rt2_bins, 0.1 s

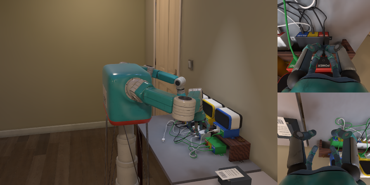R 349 -331 215, 16 2 -99, 62 78 12, 55, tips 0 -34 123, 34 0 123, 0 34 123, -34 0 123. L 500 272 133, 13 1 -99, -70 71 -8, 4, tips 0 6 120, 7 0 121, 0 -12 122, -12 0 122. Base. Camera -275 -1568 816, 22 94 -27, 97 -23 -1

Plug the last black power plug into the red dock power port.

0 128 128 128 128 128 128 143 128 128 128 128 128 128 128 128 128 128 128 128 129 128 128 128 128 128 255 128 128 128 128 128 128 128 128 128 128 128 128 128 128 128
